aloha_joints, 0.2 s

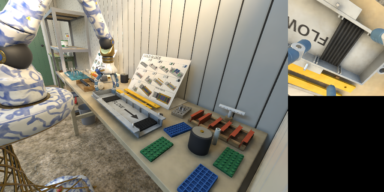R joints 35 29 46 125 -33 39 -55, 429 28 90, 1 0 -100, 1 100 0, 111, tips 0 -52 147, 64 26 144, -64 25 144. Torso joints 579. Base. Camera 107 -655 348, 60 70 -38, 77 -64 4
[0.604, 0.502, 0.797, 2.174, -0.584, 0.680, -0.959, 0.78, 0.000, -0.052, 0.147, 0.064, 0.026, 0.144, -0.064, 0.025, 0.144, 0.579, 0.000, 0.000, 0.000]

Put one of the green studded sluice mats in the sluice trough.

[0.802, 0.443, 0.853, 2.179, -0.514, 0.721, -1.168, 0.64, 0.000, -0.053, 0.147, 0.046, 0.026, 0.147, -0.047, 0.025, 0.147, 0.579, 0.000, 0.000, 0.001]
